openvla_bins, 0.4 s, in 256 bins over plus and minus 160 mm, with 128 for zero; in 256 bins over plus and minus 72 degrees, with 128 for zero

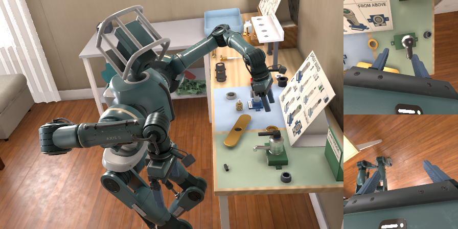R -10 205 955, 13 82 55, -34 56 -76, 110. L 398 -41 1383, 37 84 38, -44 53 -73, 59. Base. Camera 1023, -13 -82 -55

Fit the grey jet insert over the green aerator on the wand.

128 128 128 128 128 128 255 123 193 91 126 138 125 137 128 128 128
